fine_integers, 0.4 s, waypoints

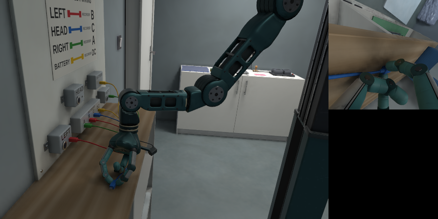R 462 363 7, -6 73 -68, -5 68 73, 22, tips 0 29 105, 12 7 149, -12 7 148. Base. Camera 182 901 455, 25 -91 -35, -96 -28 6
46213,36279,708,1010,-28511,-12371,2161,0,2882,10451,1236,714,14859,-1232,711,14791,0,0,0

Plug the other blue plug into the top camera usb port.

47132,35235,8980,-1725,-29191,-12647,661,0,2859,10439,-207,-154,13914,140,-72,13867,-3,0,3
